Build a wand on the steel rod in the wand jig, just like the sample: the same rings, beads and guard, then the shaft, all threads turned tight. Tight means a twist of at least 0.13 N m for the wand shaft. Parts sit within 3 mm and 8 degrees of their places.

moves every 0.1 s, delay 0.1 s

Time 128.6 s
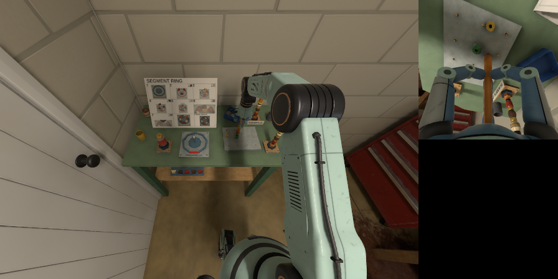C554 R547653386500600500516500599009t500487632i511506632m490506632e549552308

hold
Rt500506496i492495494m508495494
Rt500502499i497498498m503498498
Rt500499500i501500500m499500500
Rt500497500i503502500m497502500
Rt500495500i504503500m496503500
Rt500491501i507505500m492505500
Rt500494501i506504501
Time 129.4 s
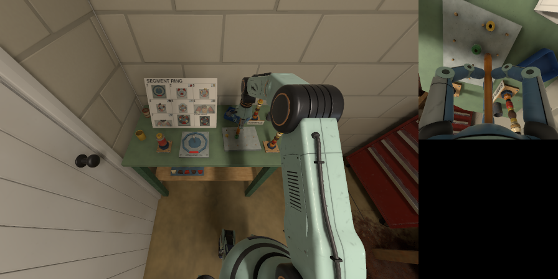C554 R547653387500600500516500599014t500484632i513508632m487507632e549552308

Ri504502501
Rm498501501
hold
R500499500
R500494500
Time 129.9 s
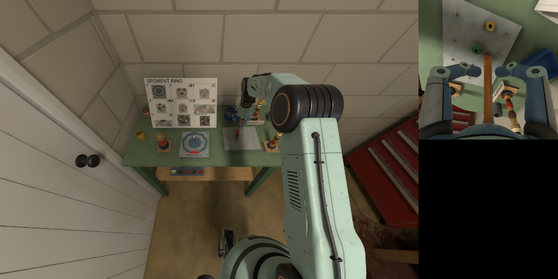C554 R547653387500600500516500599028t500478633i519511632m481511633e549552308

R500487500
R499477500
R499469500
R500464500
